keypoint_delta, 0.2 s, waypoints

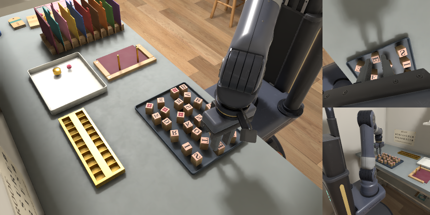R 148 544 385, -1 100 0, -88 0 -48, 26. Base. Camera 1390, 0 74 68, 100 0 0

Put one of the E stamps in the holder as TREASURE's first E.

R501512501499501499499501499 B500500500
